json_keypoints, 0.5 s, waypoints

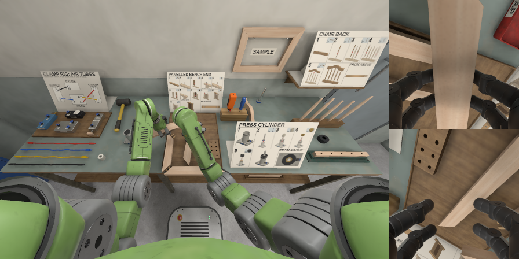R 515 -1 172, 33 -16 -93, -42 86 -30, 49, tips 19 -32 147, 18 32 146, -18 32 146, -18 -32 146. L 563 179 156, 29 -11 -95, 90 37 23, 37, tips 18 25 146, 18 -27 146, -18 -28 146, -18 25 145. Base. Head 0 54. Camera 106 1 782, 59 0 -81, 0 -100 0
{"right": {"points": [474.8, 18.2, 283.3, 529.4, -30.4, 182.1, 500.4, 28.4, 161.6], "thumb": [18.5, -32.3, 146.6], "index": [18.4, 32.4, 146.4], "middle": [-18.4, 32.4, 146.5], "ring": [-18.4, -32.0, 146.2]}, "left": {"points": [527.5, 191.7, 269.8, 588.1, 189.2, 162.4, 537.1, 168.1, 149.2], "thumb": [18.2, 25.4, 146.0], "index": [18.4, -27.4, 145.9], "middle": [-18.4, -27.6, 146.3], "ring": [-18.4, 25.1, 145.0]}, "base": [0.0, 0.0, 0.000], "head": [0.001, 0.944]}

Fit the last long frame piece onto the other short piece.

{"right": {"points": [493.4, 41.2, 176.1, 514.1, 4.5, 58.6, 522.6, 72.6, 58.9], "index": [18.4, 32.5, 146.4], "middle": [-18.4, 33.2, 146.4], "ring": [-18.4, -32.5, 146.0]}, "left": {"points": [550.8, 188.5, 264.1, 577.4, 182.2, 145.4, 540.7, 162.1, 145.7], "thumb": [18.2, -8.8, 130.8], "index": [18.4, 22.4, 116.0], "middle": [-19.4, 23.5, 118.3], "ring": [-18.4, -21.8, 115.1]}, "head": [0.002, 0.943]}
